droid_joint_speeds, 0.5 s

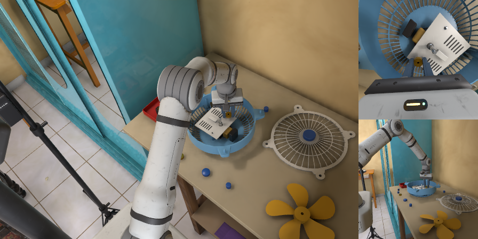R joints -20 47 88 0 45 157, 634 209 60, 1 0 -100, -68 74 0, 22. Torso joints 521. Camera 20 -334 1095, 36 51 -78, 68 -72 -16

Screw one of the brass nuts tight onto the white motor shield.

[0.00, 0.00, 0.01, 0.00, 0.00, 0.00, 0.66, 0.000]
